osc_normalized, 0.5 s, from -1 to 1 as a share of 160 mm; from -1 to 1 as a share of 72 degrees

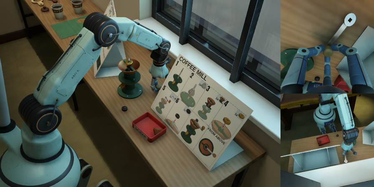R 550 -73 34, 0 0 -100, -41 -91 0, 21, tips 0 -17 146, 17 10 146, -17 10 146. Camera -315 -752 988, 54 50 -67, 68 -74 -1

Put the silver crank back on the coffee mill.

[-0.049, 0.016, 0.411, 0.000, -0.003, 0.151, 0.90, 0.000, 0.000, 0.000, 0.000, 0.000, 0.000, 0.000, 0.000, 0.000]
